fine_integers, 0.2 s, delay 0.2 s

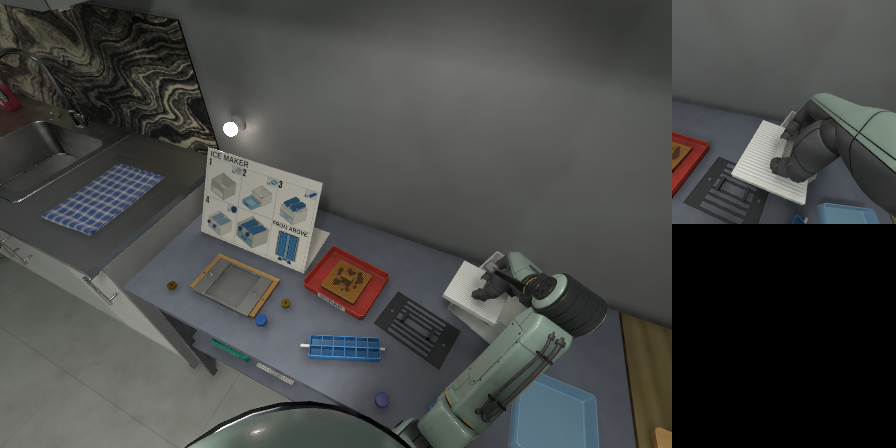R 378 -461 255, 31 20 -93, 55 -83 0, 19, tips 19 30 148, 20 82 150, 8 54 75, -14 51 67. Base. Head -18 47. Camera 106 -25 881, 65 -21 -73, -31 -95 0
37757,-46145,25451,-28597,-8585,-5487,1949,1933,2957,14843,2029,8219,14960,833,5412,7523,-1354,5132,6741,0,0,0,-3143,8219

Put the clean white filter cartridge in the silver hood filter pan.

42375,-37204,25027,-26654,-12171,-5221,420,2233,4857,14443,2303,6356,14462,836,5334,7586,-1349,5051,6794,-1,0,2,-3122,8219
